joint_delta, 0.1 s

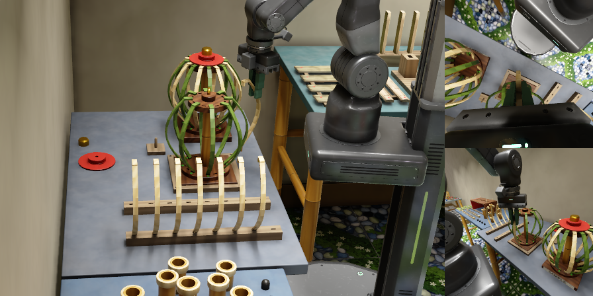R joints -17 10 123 0 46 155, 324 13 976, 0 0 -100, -67 74 0, 10. Torso joints 471. Base. Camera 410 1807 1742, 0 -89 -46, -100 -2 5

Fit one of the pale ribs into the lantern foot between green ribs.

R498537494500470588490 B500500500
